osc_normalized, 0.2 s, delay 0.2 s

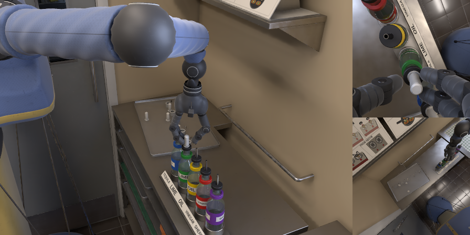R 591 -388 246, -5 2 -100, -89 46 5, 22, tips 0 -23 176, 15 21 178, -15 21 178. Base. Camera 197 -1327 919, 30 81 -50, 94 -35 0

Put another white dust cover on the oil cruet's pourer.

[0.003, 0.003, 0.071, 0.000, 0.000, 0.000, 0.69, 0.000, 0.000, 0.000, 0.000, 0.000, 0.000, 0.000, 0.000, 0.000, 0.000, 0.000, 0.000]
